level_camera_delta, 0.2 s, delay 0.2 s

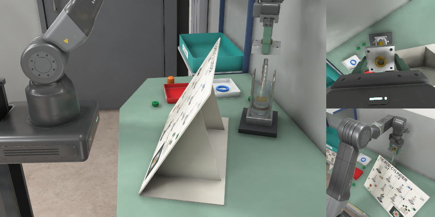R 288 277 974, 0 100 0, -30 0 -95, 76. Base. Camera 531, -1 44 90, 100 2 0

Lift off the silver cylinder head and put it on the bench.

R470516568500508500490 B500500500
